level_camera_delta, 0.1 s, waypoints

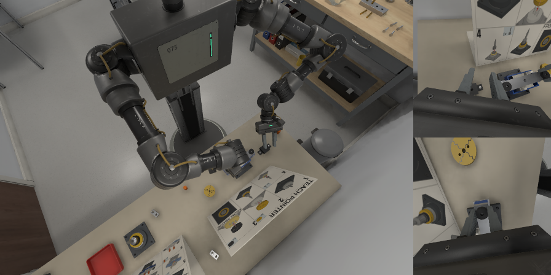R 64 909 219, 0 100 0, -63 0 77, 24. L 264 860 323, 14 71 -69, -98 0 -20, 35. Base. Camera 1837, -4 92 39, 100 4 0

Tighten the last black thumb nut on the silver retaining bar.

R501500500500517500476 L500500500501500500500 B500500499
